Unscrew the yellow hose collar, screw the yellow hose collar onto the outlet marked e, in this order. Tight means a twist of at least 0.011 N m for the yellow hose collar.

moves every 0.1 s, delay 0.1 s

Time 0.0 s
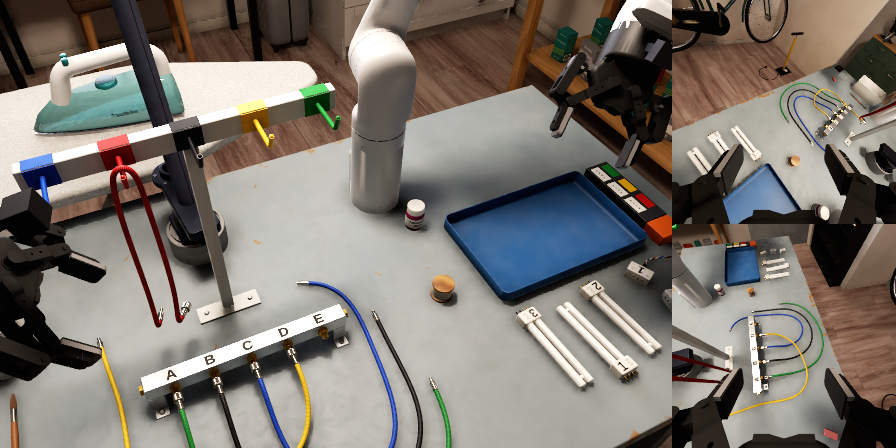C547 R445609324565575515522501402085e367518379 L578617389457561433410467528085e550522457

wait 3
L499501499
L498502499501500501500
L497502498502500502500
L497502498502501502500
L496503498502501502500
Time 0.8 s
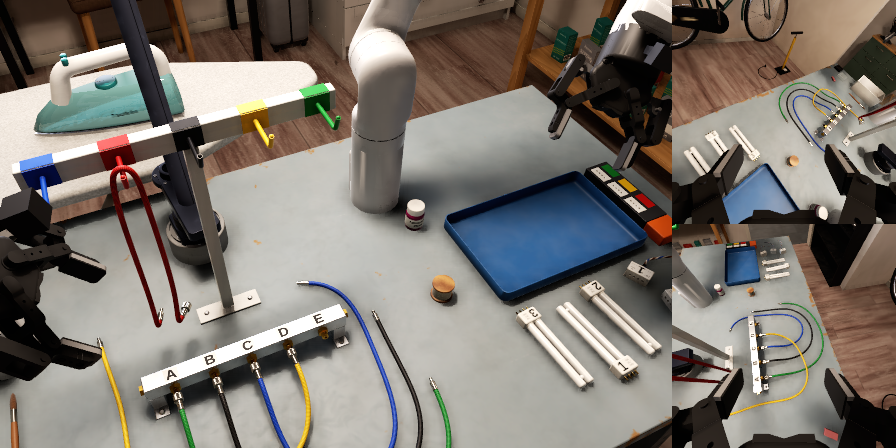C547 R445609324565575515522501402085e367518379 L577617389456561434410465527085e550522457

L496504498502500502500
L495504497503500502500
L494504497504501502500
L493505496504501503500e504502501
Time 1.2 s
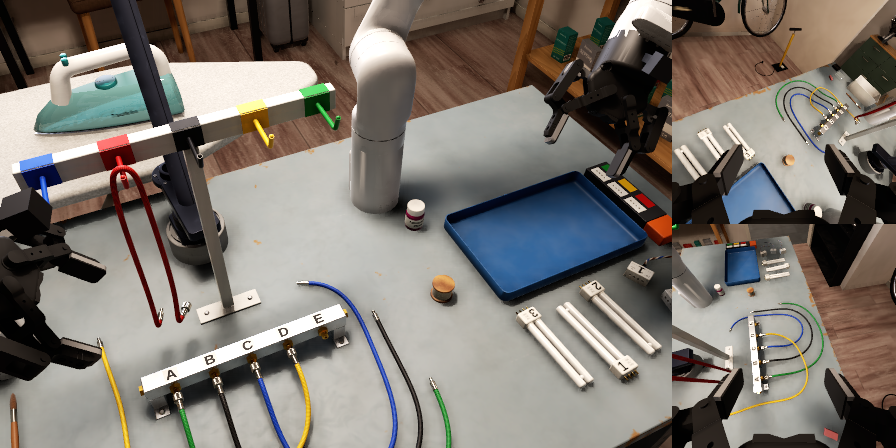C547 R445609324565575515522501402085e367518379 L575619388454562437412461527085e552522456

L494505496504501503500
L493506496504501503500
L492506495505501503500
L491507496505501504500e505502498
